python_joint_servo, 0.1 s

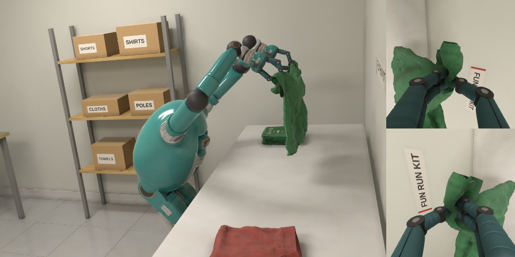R joints 151 72 -68 88 -104 90 49, 616 -209 503, 85 -1 -53, -53 1 -85, 0, tips 0 -4 141, 12 8 145, -12 8 145. L joints 156 54 -73 81 -106 90 58, 623 81 503, 85 -1 -53, 53 -1 85, 0, tips 0 5 143, 12 -7 146, -12 -8 146. Torso joints 359. Base. Camera 869 -2011 809, -34 90 -27, 94 33 -11
right.servo_j([2.633, 1.248, -1.192, 1.545, -1.818, 1.564, 0.853])
right.gripper.move(0.000)
right.move_thumb(0.000, -0.004, 0.141)
right.move_index(0.012, 0.008, 0.145)
right.move_middle(-0.012, 0.008, 0.145)
left.servo_j([2.716, 0.950, -1.280, 1.416, -1.856, 1.566, 1.013])
left.gripper.move(0.000)
left.move_thumb(0.000, 0.005, 0.143)
left.move_index(0.012, -0.007, 0.146)
left.move_middle(-0.012, -0.008, 0.146)
torso.move(0.359)
base.move(0.000, 0.000, 0.000)

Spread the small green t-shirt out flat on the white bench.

right.servo_j([2.626, 1.249, -1.191, 1.539, -1.824, 1.552, 0.852])
right.move_thumb(0.000, 0.013, 0.131)
right.move_index(0.012, -0.010, 0.136)
right.move_middle(-0.012, -0.008, 0.137)
left.servo_j([2.713, 0.949, -1.280, 1.406, -1.859, 1.560, 1.005])
left.move_thumb(0.000, -0.015, 0.131)
left.move_index(0.012, 0.012, 0.136)
left.move_middle(-0.012, 0.011, 0.137)
